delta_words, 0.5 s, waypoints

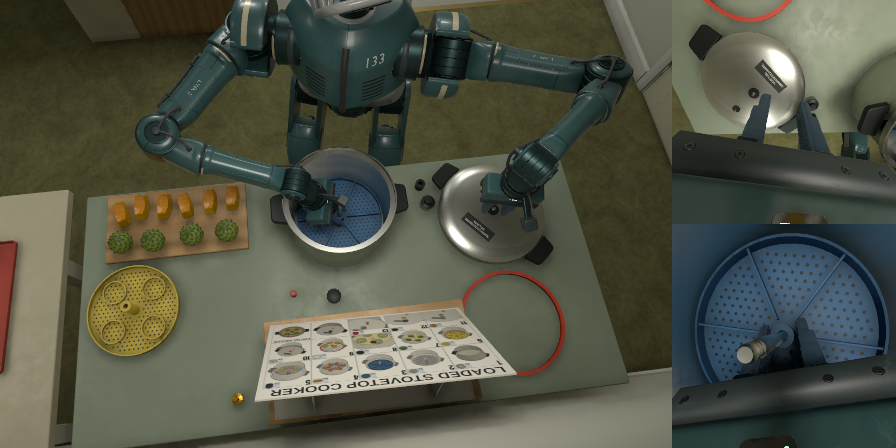R 19 1131 428, 48 87 -3, -9 1 -100, 30. L 353 942 374, -1 100 0, -99 -1 12, 32. Base. Camera 1962, 1 94 34, 100 -1 0

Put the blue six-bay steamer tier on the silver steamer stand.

R left 1 up 76 near 1 tipaway 0 close 1 L right 0 tipaway 0 B500500500
